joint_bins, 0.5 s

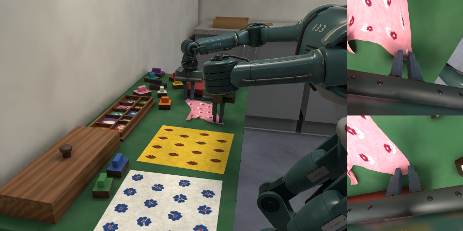R joints 75 43 -83 79 -100 84 -54, 534 -262 13, 0 1 -100, 100 1 0, 14. L joints 81 5 -96 92 80 -83 -2, 386 -61 13, 0 -1 -100, -100 0 0, 11. Torso joints 317. Base. Camera 279 1020 490, 22 -89 -40, -97 -24 0

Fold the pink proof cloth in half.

128 128 128 128 128 128 128 33 128 136 127 144 126 127 136 27 128 128 128 128
